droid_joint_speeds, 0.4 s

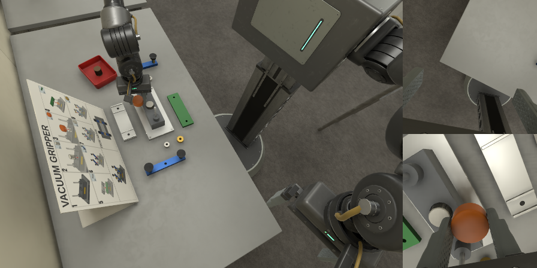R joints 88 35 -112 102 -67 -7 -83, 495 -262 103, 0 0 -100, 86 -51 0, 40. L joints 138 33 -133 94 -75 38 141, 532 343 434, 0 0 -100, 0 -100 0, 110. Torso joints 838. Base. Camera 714 206 840, -38 -25 -89, -73 67 12

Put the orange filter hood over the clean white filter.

[-0.07, -0.03, 0.01, 0.23, -0.02, -0.15, 0.25, 0.70, 0.00, 0.00, 0.00, 0.00, 0.00, 0.00, 0.00, 0.00, 0.001, 0.000, 0.000, 0.000]
